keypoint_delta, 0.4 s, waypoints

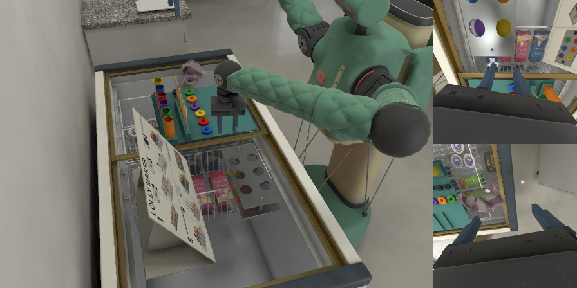R -190 634 1605, 0 100 0, -32 0 95, 110. L 37 779 937, 0 100 0, -100 0 -4, 38. Base. Camera 906, 0 67 74, 100 0 0

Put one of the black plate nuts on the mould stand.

R501499500499501500499500500 L427470632499500507499501494 B500500500
